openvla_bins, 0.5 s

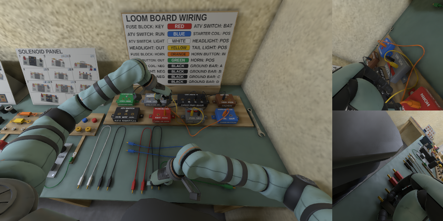R -20 269 484, 2 67 74, -100 5 -2, 10, tips 14 23 91, 14 56 91, 5 37 62. L -7 -33 597, 1 58 81, -99 9 -5, 12, tips 13 -22 104, 13 -56 106, 6 -37 62. Base. Head 14 43. Camera 545, -2 -67 -74

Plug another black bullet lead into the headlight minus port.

136 129 130 128 128 128 32 128 128 128 128 128 128 128 128 128 128 128 128 128 128 128 39 128 128 128 128 128 128 128 128 128 128 128 128 128 128
